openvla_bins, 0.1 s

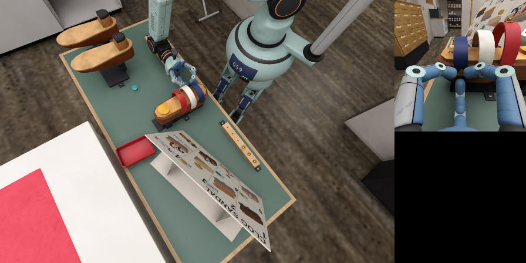R -33 -195 779, 57 80 -18, -76 60 25, 14, tips 0 -15 132, 13 7 132, -13 8 132. Base. Camera 746, 7 -34 -94

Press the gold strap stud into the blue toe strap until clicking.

128 128 128 128 128 128 11 128 128 128 128 128 128 128 128 128 128 128 128
